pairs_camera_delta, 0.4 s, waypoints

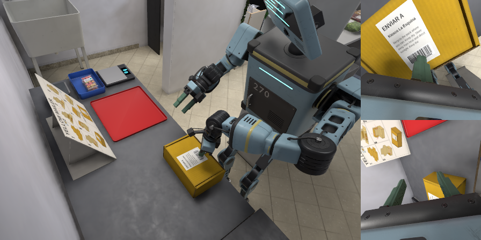R 1 -57 1009, -69 71 12, 46 30 83, 70. L 91 143 955, -22 65 72, 19 -70 69, 0. Base. Camera 1734, 9 -69 -72

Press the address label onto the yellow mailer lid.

R: position x=+0 y=+0 z=+0 | L: position x=+15 y=-1 z=-29 rotation rx=+0.4 ry=-2.7 rz=-2.2 grip=+19 | base forward=+0 left=+0 turn_left=+0.0
